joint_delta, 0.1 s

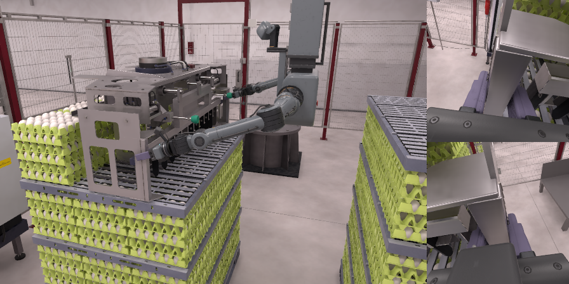R joints -18 95 -5 83 3 7 96, 604 -659 1379, 94 0 -34, 0 -100 0, 32. L joints 127 88 -145 77 -2 12 -89, 604 686 1379, 94 -1 -34, -1 -100 0, 33. Torso joints 720. Base. Camera -71 1787 1875, 29 -90 -33, -95 -30 0

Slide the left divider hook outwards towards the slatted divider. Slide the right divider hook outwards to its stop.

R518505481501501501506489 L399466566399534573534488 T496
